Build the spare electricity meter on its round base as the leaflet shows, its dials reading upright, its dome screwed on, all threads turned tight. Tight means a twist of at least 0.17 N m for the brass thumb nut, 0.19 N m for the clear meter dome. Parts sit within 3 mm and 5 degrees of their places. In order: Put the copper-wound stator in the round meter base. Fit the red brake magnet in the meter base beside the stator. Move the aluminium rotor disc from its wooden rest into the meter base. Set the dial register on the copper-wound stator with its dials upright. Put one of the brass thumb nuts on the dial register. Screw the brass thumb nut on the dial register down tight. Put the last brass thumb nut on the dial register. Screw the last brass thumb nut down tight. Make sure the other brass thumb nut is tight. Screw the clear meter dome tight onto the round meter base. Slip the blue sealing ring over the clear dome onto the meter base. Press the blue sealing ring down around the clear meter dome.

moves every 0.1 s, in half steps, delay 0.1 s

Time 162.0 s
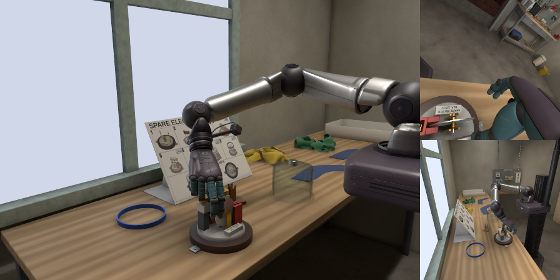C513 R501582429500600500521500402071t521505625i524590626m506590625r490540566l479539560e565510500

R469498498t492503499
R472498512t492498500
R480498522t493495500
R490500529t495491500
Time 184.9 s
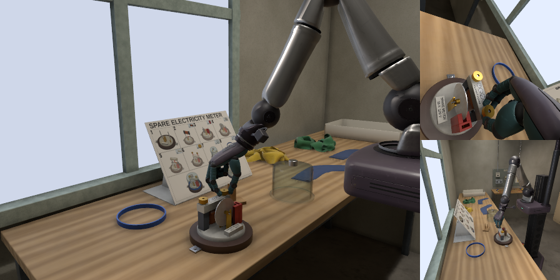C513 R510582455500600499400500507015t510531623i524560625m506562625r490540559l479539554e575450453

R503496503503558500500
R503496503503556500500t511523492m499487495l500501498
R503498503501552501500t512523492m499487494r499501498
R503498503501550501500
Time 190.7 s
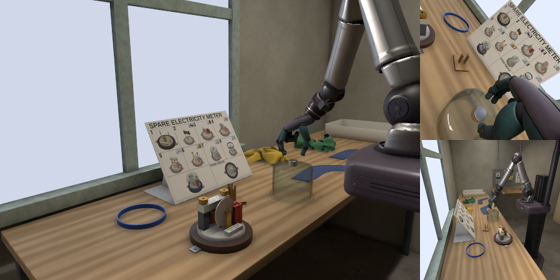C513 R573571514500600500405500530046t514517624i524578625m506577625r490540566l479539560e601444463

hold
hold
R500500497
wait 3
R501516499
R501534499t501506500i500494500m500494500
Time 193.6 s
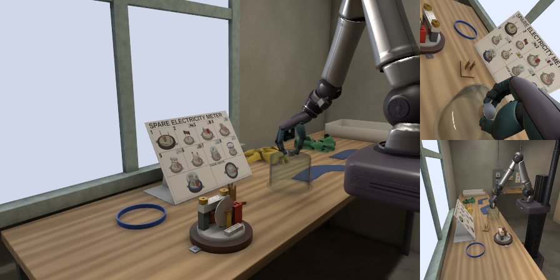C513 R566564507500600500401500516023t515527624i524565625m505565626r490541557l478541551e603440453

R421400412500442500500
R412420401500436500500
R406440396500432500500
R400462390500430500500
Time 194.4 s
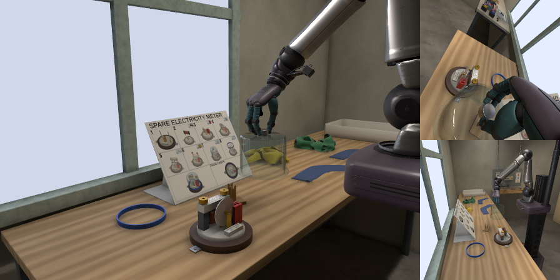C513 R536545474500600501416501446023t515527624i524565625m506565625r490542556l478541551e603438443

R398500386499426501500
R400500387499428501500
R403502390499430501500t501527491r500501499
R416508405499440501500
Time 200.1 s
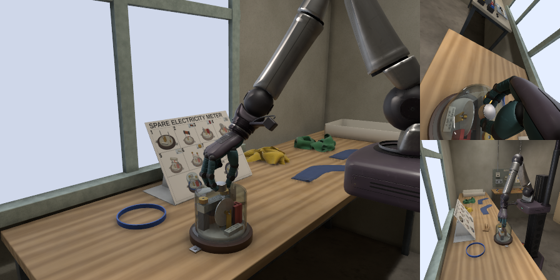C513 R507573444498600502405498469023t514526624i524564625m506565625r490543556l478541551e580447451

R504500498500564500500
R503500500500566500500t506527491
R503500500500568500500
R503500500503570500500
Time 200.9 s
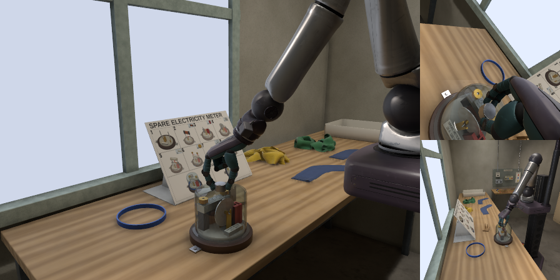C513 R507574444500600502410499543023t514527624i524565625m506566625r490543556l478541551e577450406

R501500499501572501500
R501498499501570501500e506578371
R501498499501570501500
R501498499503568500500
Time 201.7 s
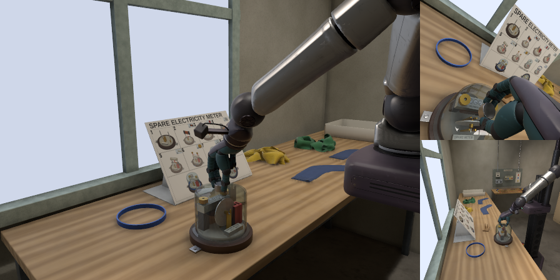C513 R507574444502600502466499594023t515527624i524565625m506566625r490543556l478541551e576473373

R500500500501562501500
R501498501500562500500
R503498500501560499500
R503498500500558500500
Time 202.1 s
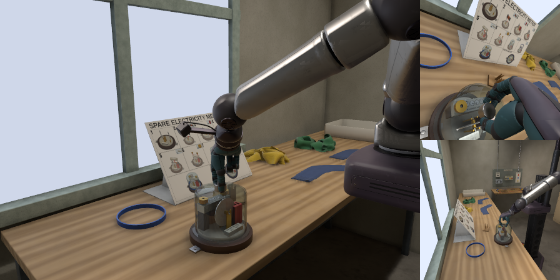C513 R507574444502600501500499600023t514527624i524565625m506566626r490543556l478541551e572482370

R503498500500558500500
R503498500500556500500
R504498501501552499500
R504498501500538500500t509525491i497486495m499483493
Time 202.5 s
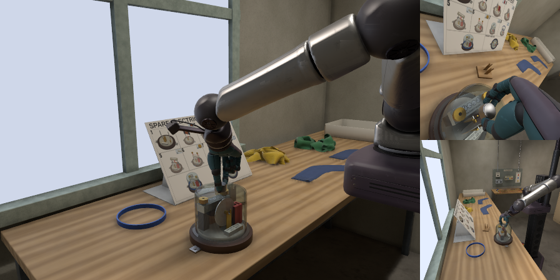C513 R507574444503600501531498595023t511528623i525565625m506567626r490543556l478541551e566487371

hold
hold
Rt511526491i497487496
hold
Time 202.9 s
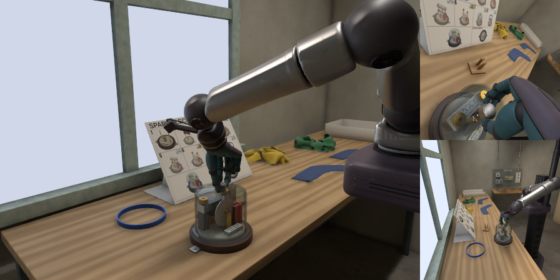C513 R507574444503600500542499591023t511528623i525564625m506567626r490543556l478541551e564488372

hold
Rt512526491
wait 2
Rt513526491i496486495
R503498500
R503498500500508500500
R504498498500522500500
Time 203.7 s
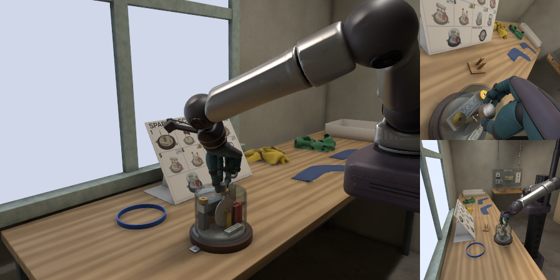C513 R507574444503600500543499590023t512527624i524565625m506566626r490543556l478541551e564488372

R503498500500532500500
R503498500500536500500t514526491
R503498500500530500500
hold
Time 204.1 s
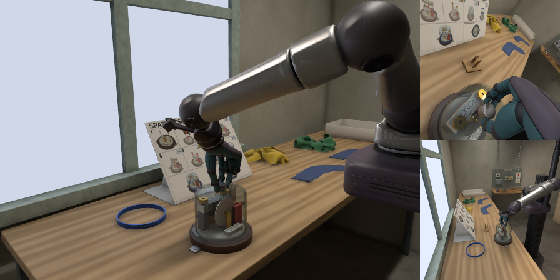C513 R507574444503600500556499583023t512528624i524565625m506566625r490543556l478541551e561490374

hold
R503498500500506500500
Rt515527490i497485495
hold
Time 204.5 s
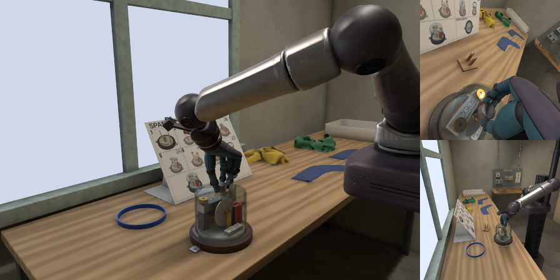C513 R507574444503600500560499580023t512527624i524565625m506566625r490543556l478541551e560491374

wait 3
Rt516527490
hold
R503500500t513522493i497488496m499487495
Rt506508498i499495498m500495498
Rt500499500i500501500m500501500
Rt500497500i500503500m500503500
Rt500495500i500504500m500505500
Rt502490500i499510500m500511500r500499502l501498502
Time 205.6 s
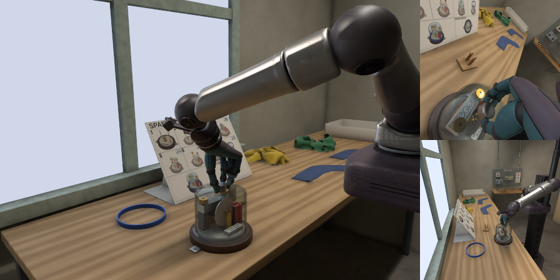C513 R507574444503600500561499580028t512525624i525568625m506568626r490543556l478541551e560491374

R501498501t502492501i499510500m500508500r500498506l501498505
Rt503494501i499506500r500499505l500499504
Rt503497501i500501500r500499503l500499503
Ri500499500r500500502l500500502
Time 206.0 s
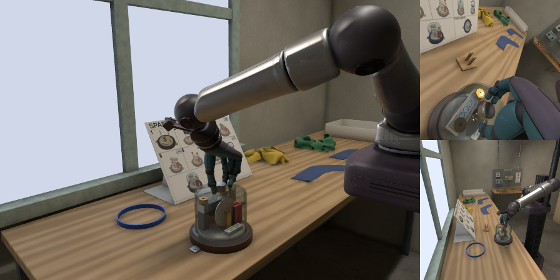C513 R507574444503600500561499579046t514516624i524577625m506577626r490541561l478540555e560491374

Rr500500502
Rt502499500r500500502l501500502
Rr500500502
Rt501500500r500500502l500500502
Rr500500502l500500502
Rt500501500
Rr500499501
R501488501t500502500
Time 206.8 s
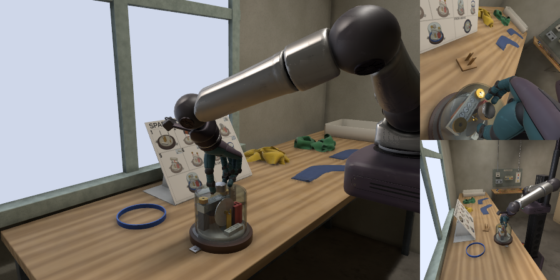C513 R507574444503600500561499579046t516516625i524577625m506577626r490541565l478539560e560491375

R501468501
R487454505501494499500
R456458509507480496500t499500500e493506504
R423478515512464493500t499511500i500490500m500489500e473534508
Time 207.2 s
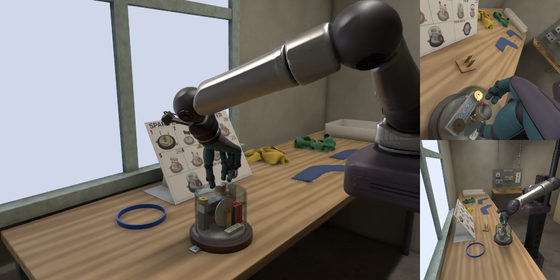C513 R505568445504600501558497581045t516517625i524577625m506577626r490540566l478539560e560489375

R390504521518450492500t499512500i500488500m500487500
R373520524521442492500t500512500i500488500m500488500
R364522526524438495500t501510498i499495499m500495498l500500499
R364522526525436496500t500502500i500497500m500498500l501500500
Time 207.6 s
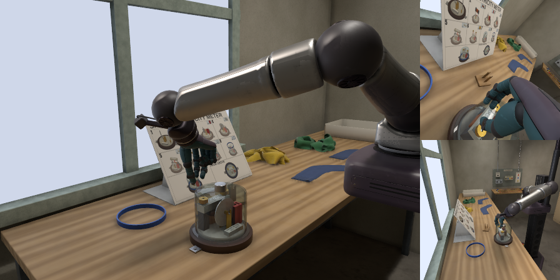C513 R486570449507599513532486594018t515531624i524564625m506563625r490540566l478539559e553498378

R366530526524438498500t501509497i499495499m500494498r500500499l500500499
R376552524521440501500t499498501i500499501m500500501r500500501l500500501
R389578522520448502500
R406600519517454505500r500500501
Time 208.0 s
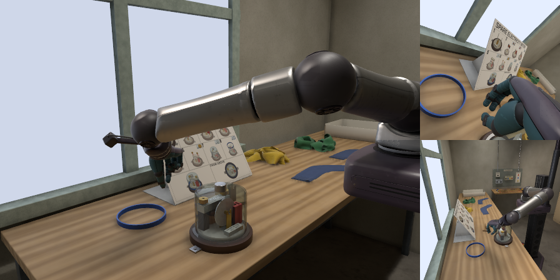C513 R465577454501596527499473596014t515533624i523562626m506562625r490540566l478539560e547510382

R423612515514462505500t500498500
R442610512510470504500
R462594508507480504500
R479568505503488503500
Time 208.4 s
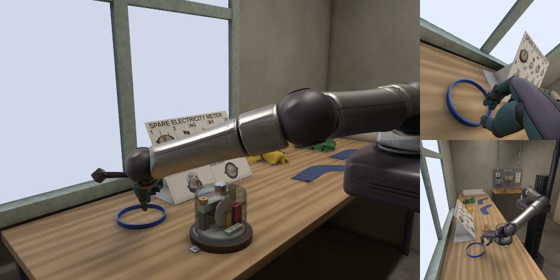C513 R453594456495594533482467593017t515531624i523562626m506563626r490540566l478539560e543525386

hold
R499514501
R501502499501498501500
R503500500
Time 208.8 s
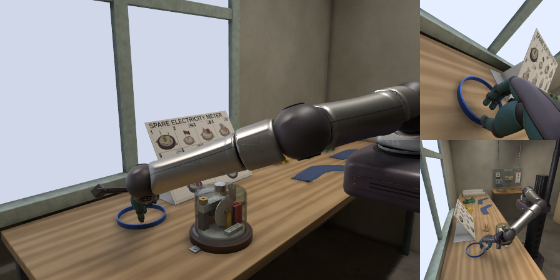C513 R452599456493594533480466592017t515531624i523562626m506563626r490540566l478539560e542528388

hold
R503500500
R503512500499500501500
R501526499t500504500i500494499m500495499
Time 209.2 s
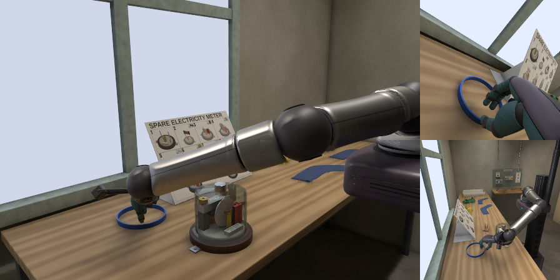C513 R452600456493594534480465592017t515531624i523562626m506563626r490540566l478539560e543529387

R503538500t500505500
R503542500i500494500m500495500
R503530500t500504500i500496500m500496500
R503516500t500504500i500496500m500496500
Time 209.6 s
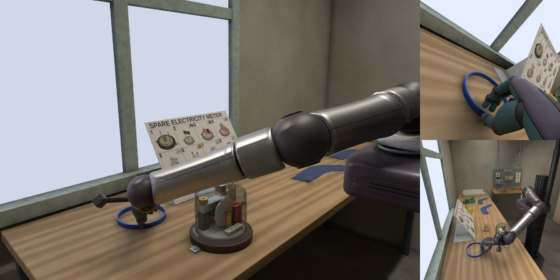C513 R452606456493594534480466592005t515536624i523556626m506557625r490540566l478539560e542533389

Rt500504500i500495500m500495500
Rt500498500i500499500m500495500
Rt500504498i499497498m500498498r500500499l501500499
Rt501510497i498494497m500496497r500500497l501500497
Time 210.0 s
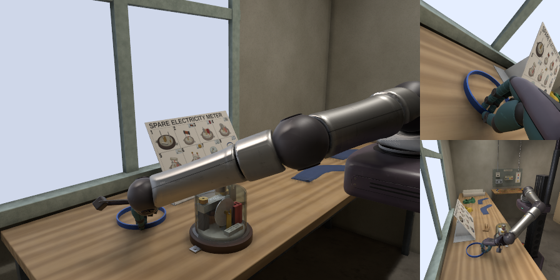C513 R452606456492594533480466592001t515538624i524554626m506554626r490540566l478539560e542533389

Rt502516494i498492496m500494495
Rr500500497l501500497
Ri499491497m499493496r500500497l501500497
Rr500500497
R504488501500498500500t501512496r500500497l500500498
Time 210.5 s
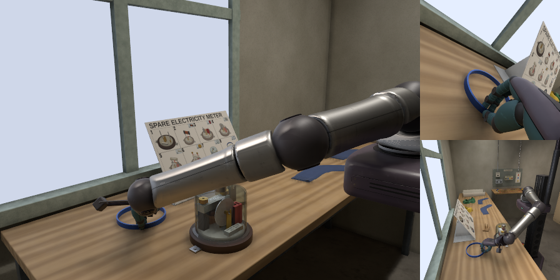C513 R452607456492594533480466592000t515541623i524554626m506555625r490540561l479539555e542533389

R510464501500494500500m499492496r500500497l500500498e509480478
R521430501500484500500
R540392501500468500500t502514495r500501498l500501498
R557368501501454501500
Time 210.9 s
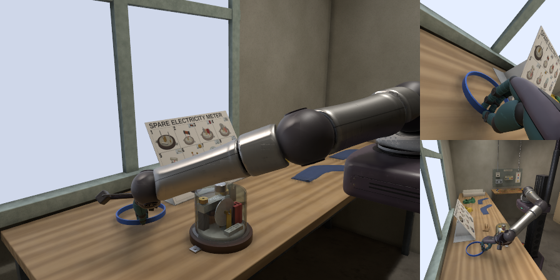C513 R454598456490594532473466590000t515540623i524553625m505555625r490540558l479539553e545526383

R574360503501444501500
R582368503501436501500r500501499l500501499
R591386505501432499500
R594410505501428499500
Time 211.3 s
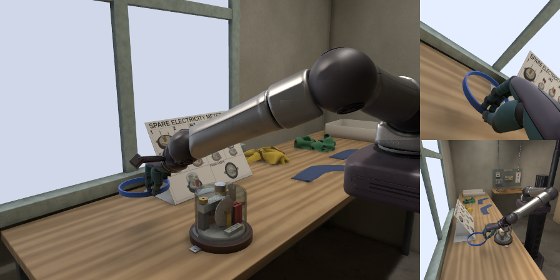C513 R465576456479594527445466576000t515540623i524553625m505555625r491541557l478541552e556498375

R595434504501426499500r499501499l500501499
R593454502500424500500
R591468503499424501500e527360624
R589480501499424501500i497491496r500502499e519390630
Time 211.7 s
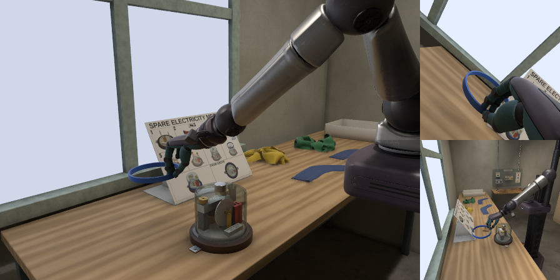C513 R479567457471594518418466546000t515540623i524553625m505555625r490542556l478542551e563470390

R588488503499424501500e509420626
R588494503497424500500e500444617
R588496503497424500500
R588498503497426500500
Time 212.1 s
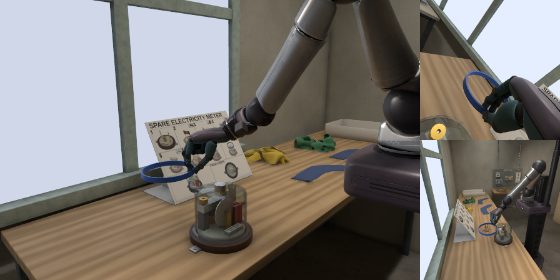C513 R493566457466594504406466508000t515540623i523554625m505555625r490543556l478542551e564458408

R589500504497426500500
R589498507497426500500
R589500510499424499500e467516576
R587500510499426499500e464524568
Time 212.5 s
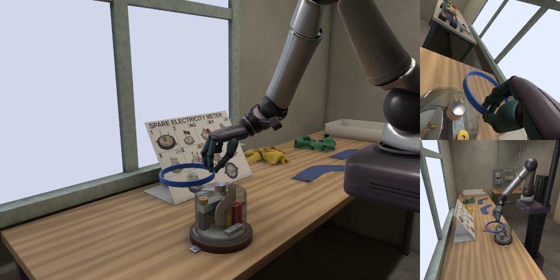C513 R507566456467594489411465469000t515540623i523554625m505555625r490543556l478542551e561458422

R585504508497426497500e461530562
R574512509497436497500
R554530509500454497500
R533536509500472497500
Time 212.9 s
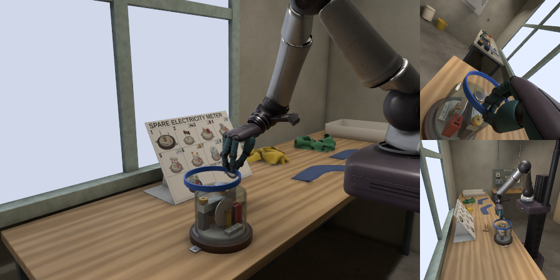C513 R519567457474594478428465440000t515540623i523553625m505555625r490543556l478542551e555462431

R517530505
hold
hold
R503500503499500501500
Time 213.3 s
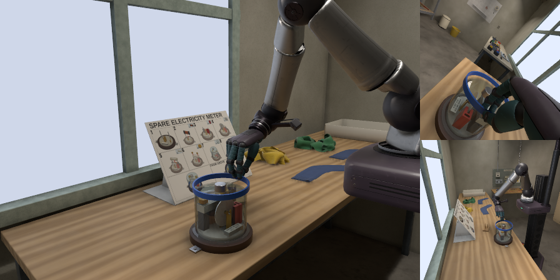C513 R521571457476594476431466436000t515540623i523554625m505555625r490543556l478542551e552465433

R501498501
hold
R501498501500500500500
R500496500503502497500
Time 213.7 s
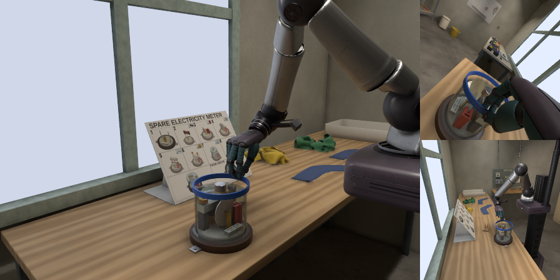C513 R521571457476594476431466436000t515540623i523554625m505555625r490543556l478542551e552466434

R499498499507504493500
R500510497507504493500
R500524497
R501526499
